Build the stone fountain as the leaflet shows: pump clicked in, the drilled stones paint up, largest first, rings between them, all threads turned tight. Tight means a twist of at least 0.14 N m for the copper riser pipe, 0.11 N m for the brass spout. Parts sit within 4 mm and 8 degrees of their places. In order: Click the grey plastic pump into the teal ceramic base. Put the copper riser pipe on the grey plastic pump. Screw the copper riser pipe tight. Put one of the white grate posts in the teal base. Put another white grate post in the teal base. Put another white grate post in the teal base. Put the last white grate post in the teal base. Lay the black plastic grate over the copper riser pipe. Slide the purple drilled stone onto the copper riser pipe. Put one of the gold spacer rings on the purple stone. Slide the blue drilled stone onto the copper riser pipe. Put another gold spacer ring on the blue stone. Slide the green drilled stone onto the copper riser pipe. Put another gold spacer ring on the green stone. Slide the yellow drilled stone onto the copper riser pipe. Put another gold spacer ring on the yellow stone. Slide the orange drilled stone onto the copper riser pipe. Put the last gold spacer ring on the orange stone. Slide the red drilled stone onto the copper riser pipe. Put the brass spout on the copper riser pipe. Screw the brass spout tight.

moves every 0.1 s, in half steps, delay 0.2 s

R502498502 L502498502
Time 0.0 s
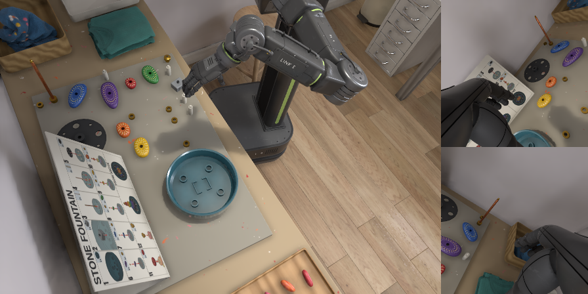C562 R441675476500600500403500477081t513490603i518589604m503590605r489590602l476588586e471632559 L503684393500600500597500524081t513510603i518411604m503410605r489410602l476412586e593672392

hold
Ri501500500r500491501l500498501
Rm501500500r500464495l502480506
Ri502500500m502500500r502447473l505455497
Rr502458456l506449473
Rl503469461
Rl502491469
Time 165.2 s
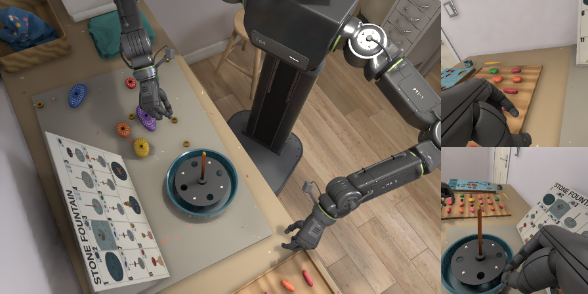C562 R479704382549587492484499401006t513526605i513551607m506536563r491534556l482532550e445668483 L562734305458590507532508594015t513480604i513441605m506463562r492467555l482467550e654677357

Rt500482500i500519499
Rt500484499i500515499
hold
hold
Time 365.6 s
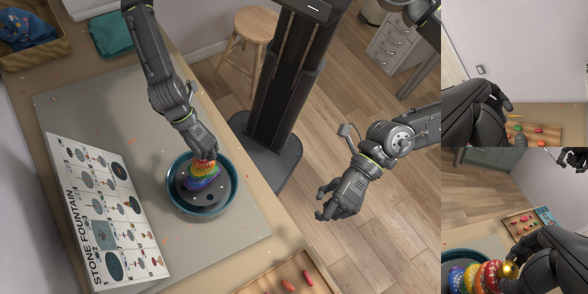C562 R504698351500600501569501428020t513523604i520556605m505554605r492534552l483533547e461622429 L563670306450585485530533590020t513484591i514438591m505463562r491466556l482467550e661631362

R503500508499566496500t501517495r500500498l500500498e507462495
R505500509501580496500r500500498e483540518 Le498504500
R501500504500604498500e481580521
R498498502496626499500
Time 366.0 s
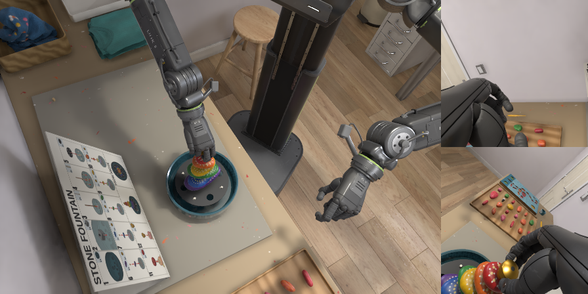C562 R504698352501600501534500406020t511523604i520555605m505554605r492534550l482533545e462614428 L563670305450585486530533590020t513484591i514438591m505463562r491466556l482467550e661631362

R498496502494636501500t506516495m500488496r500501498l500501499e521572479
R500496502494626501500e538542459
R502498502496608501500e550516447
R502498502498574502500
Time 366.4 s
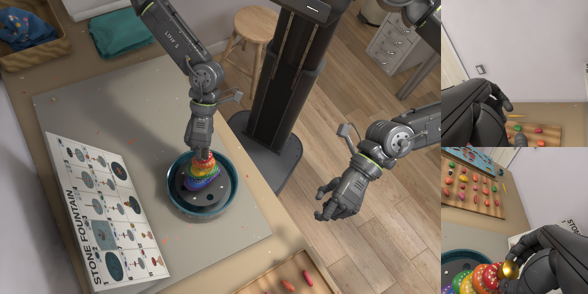C562 R504698352501600499461499408020t512523604i520555605m505554606r492534548l482534543e463625427 L563670305450585485530533590020t513484591i514438591m505463562r491466556l482467550e661632362

R500498502500544502500t502514496i499494498m500492496r500501500l500501500e529490470
R500498502500522502500t501505499i500498500m500497499
R500498502500512500500t501500500i500501500m500501500r500499500l500499500
R501498504500508500500t500499500i500502500m500501500r500499500l500499500e512492488
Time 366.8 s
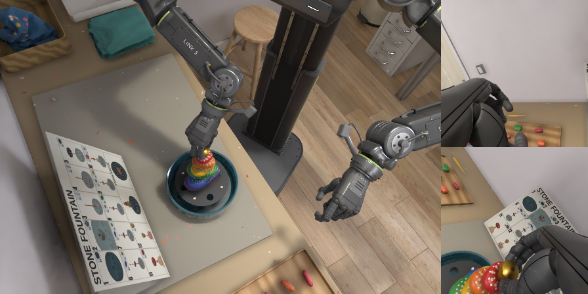C562 R504698352500600498439498421020t512522604i520555605m505554605r492535548l482535543e468624421 L563670305450585486530533590020t513484591i514438591m505463562r491466556l482467550e661632362

R499498504t501499500i500502500m500502500e510484489
R499498504500484500500t501498500i500503500m500502500
R500498502500454500500t501495500i500505500m500506500r500500501l500500501
R497500504500418500500t500494500i500506500m500509499r500500503l501499503e465478535
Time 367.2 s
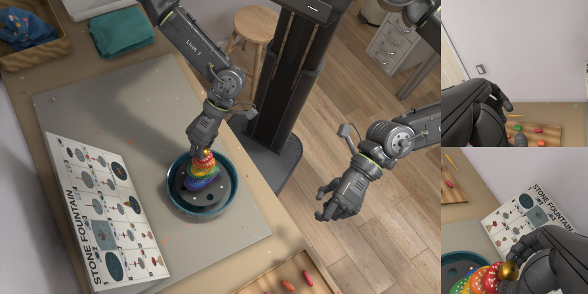C562 R504698351500600498440498420026t512519604i520559605m505557606r492534548l482534543e469622420 L563670305450585486530533590020t513484591i514438591m505463562r491466556l482467550e661632362

R497500506500392500500t500496500m500506499r500499503
R497500506500374500500r500500505l501499505e469452536
R499500506500370498500e487438518
R499496504498386498500e506436499
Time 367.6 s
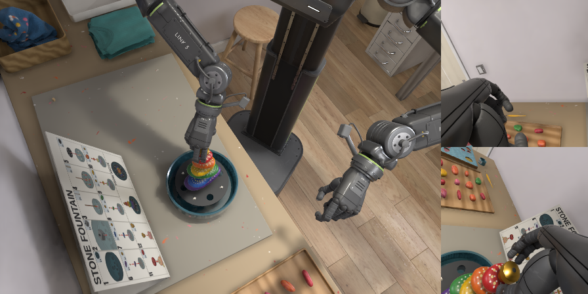C562 R504698352501600499484500401037t512515604i520564605m505564605r492533552l482533547e463618426 L563670305450585486530533590020t513484591i514438591m505463562r491466556l482467550e661632362

R498492500496410497500r500500502e520442485
R497490495494432499500l500500501e509482491
R497492495494444499500t500501500e488528510
R496494499496446499500t500505500i500495500m500496500e470574526
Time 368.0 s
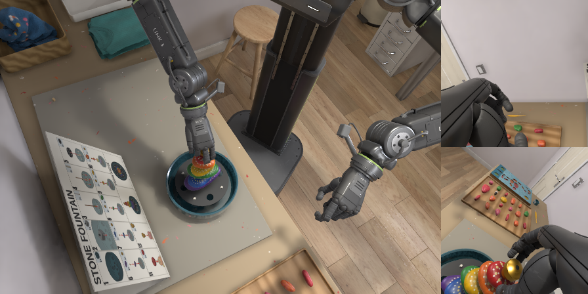C562 R504698352501600500543500410037t512514604i520564605m505564605r492534555l482532550e465609425 L563670305450585486530533590020t513484591i514438591m505463562r491466556l482467550e661632362

R497496504498444498500
R497498506499452496500t500505500m500496500
Rt500504500i500495500m500496500
R501498504498484498500t500504500m500496500
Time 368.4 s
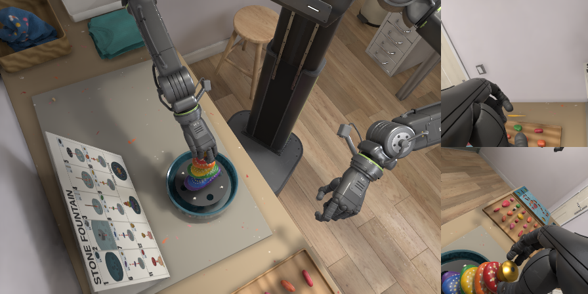C562 R504698352502600500564499423028t512519604i520559605m505560605r492534555l482532550e461621429 L562670305450585486530533590020t513484591i514438591m505463562r491466556l482467550e661632362

Rt500504500i500495500m500496500
Rt500499500i499501500m500496500
Rm500496500
Rt500502500i499498500m501500500
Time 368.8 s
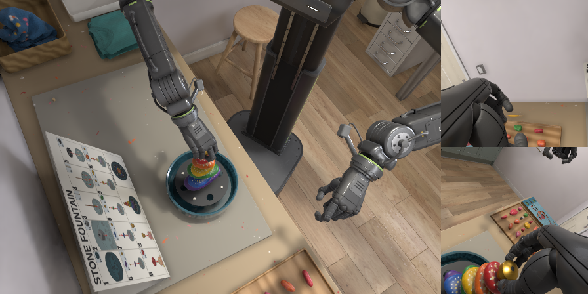C562 R504698352503600500569498428024t512520605i520557605m505555605r492534555l482532550e460624430 L563670305450585486530533590020t513484591i514438591m505463562r491466556l482467550e661632362

R497500504500510502500t501512498i500493499m500498499r500500499l500501499
R499500504500524502500t502517496i499491498m500495498r500500497l500500498
R499500504502540502500t501514496i499493498
R499500504500552500500t502515495i499491497m500493497l501500498e520432477
R499500504500550500500t503517495i499490497m500492497r500500498l501501498e517446482
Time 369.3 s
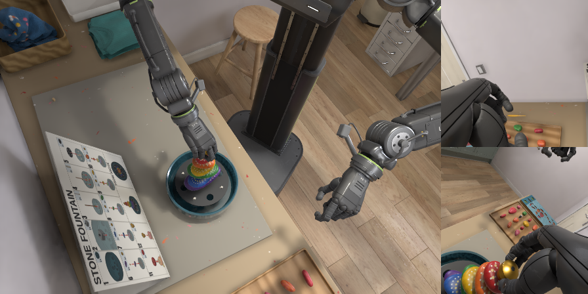C562 R504698352502600500564498423021t512523605i520556606m505555605r492534553l482533549e461620429 L563670305450585486530533590020t513484591i514438591m505463562r491466556l482467550e661632362

R501498504500540498500t503520494i498489497m500491497r500500498
R501498504500526498500t503521493m499491497r500500498l500500498
Rt504522492m499490496r500500498l500500498
Rt505522492i498489496r500500498
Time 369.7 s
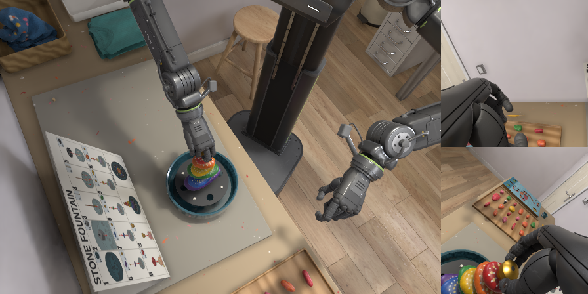C562 R504698352502600500542499409020t511523604i520555605m506555605r492534551l483533546e463613427 L563670305450585486530533590020t513484591i514438591m505463562r491466556l482467550e661632362

Rt506522492i498488496r499501498l500500498
Rt506524491i498487495m500489495l500501499
Ri498487496l500501499
Rr500501499
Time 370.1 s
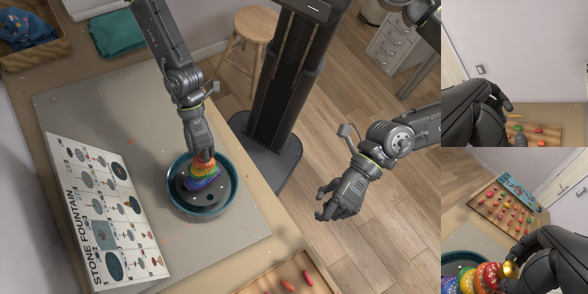C562 R504698352502600499539499408019t511523604i520555605m505555605r492534549l482533544e462613427 L563670305450585486530533590020t513484591i514438591m505463562r491466556l482467550e661632362

R499498504500508500500l500501499
R499500504500520500500
R501500504500534500500
R501500504500546500500
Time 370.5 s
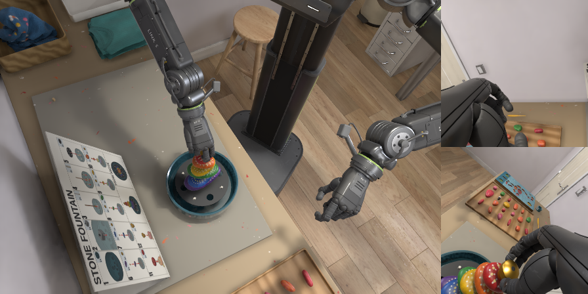C562 R504698352502600500536499407019t511523604i520555605m505555605r492535547l482535543e462614428 L563670305450585486530533590020t513484591i514438591m505463562r491466556l482467550e661632362

R499498504498556500500
R498498502498560502500
R500498502498558502500t509524491r500501499e502534498
R500498502498552500500
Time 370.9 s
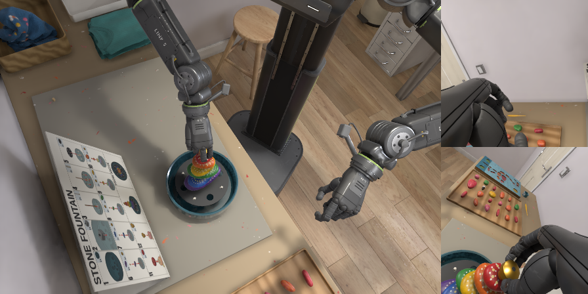C562 R504698352502600499509499400019t509524604i520555605m505555605r492535547l482535543e460620430 L563670305450585486530533590020t513484591i514438591m505463562r491466556l482467550e661632362

R500498502498538500500
hold
Rt512524491m499488495
hold
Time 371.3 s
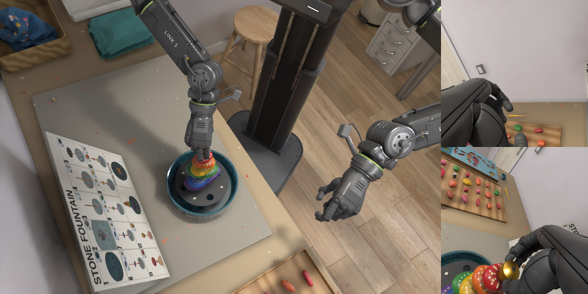C562 R504698352502600498486498401019t508524604i520554605m505555605r492536547l482535543e461624429 L563670305450585486530533590020t513484591i514438591m505463562r491466556l482467550e661632362

hold
Rm500489496
Rt506512497i499494498m500495498
R499498504500498500500t499500500i500501500m500501500
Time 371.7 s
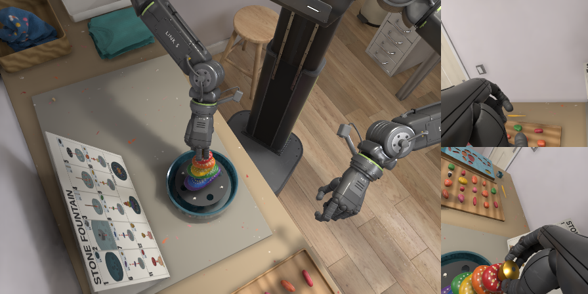C562 R504698352501600498485498401019t509523604i521554605m505555605r492536547l482535543e461624429 L563670305450585486530533590020t513484591i514438591m505463562r491466556l482467550e661632362

Rt500499500
R499498504500496500500t500499500i500502500m500501500
Rt501498500i500502500m500502500
Rt501497500i500503500m500503500
Rt502492500i499507500m500508500r500500501l500499501
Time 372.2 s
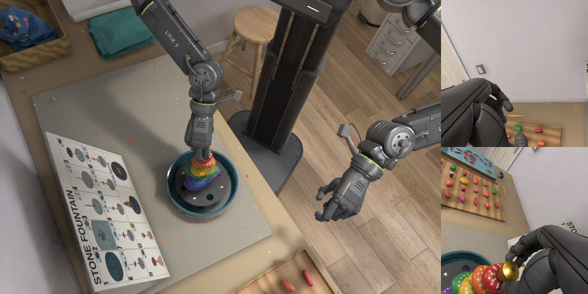C562 R504698352501600498487498401024t508521604i521557605m505557605r492536547l482535543e461624429 L563670305450585486530533590020t513484591i514438591m505463562r491466556l482467550e661632362

Rt503494500m500505500r500498505l500498504
Rt503497500m500503500r500499504l500499503
Rr500498504
Rr500498503l501499503
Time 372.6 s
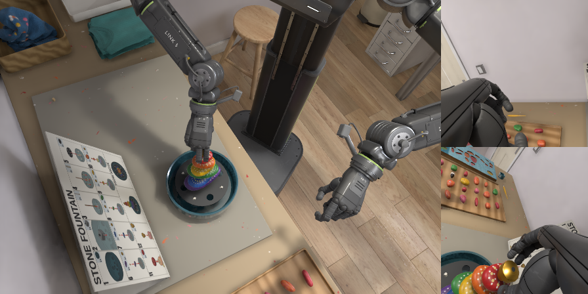C562 R504698352501600498487498401037t512515604i520564605m505563605r492535551l482534546e461624429 L563670305450585486530533590020t513484591i514438591m505463562r491466556l482467550e661632362

R499486504
R497472506t501497500i500503500m500503500r500500502
R493458507500500498500t500492500i500508500m500509500l500500501
R484454512499500496500t500489500i500511500m500512500l500500501e485470518
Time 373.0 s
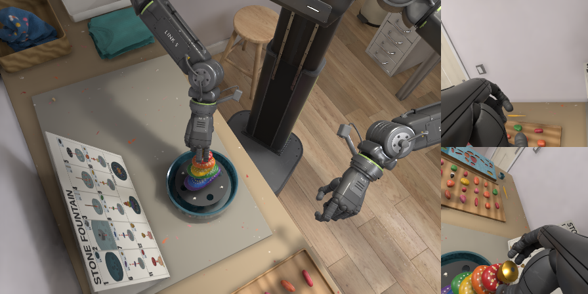C562 R504696352501600498487499401038t512514604i520565605m505564605r492533554l482532548e461623429 L563670305450585486530533590020t513484591i514438591m505463562r491466556l482467550e661632362

R464462525498498488500r500501501l500500501e468474542
R444472540495496479500e451484572
R420480565488496468500e435496616
R405480585479498461500r500500501e432506650
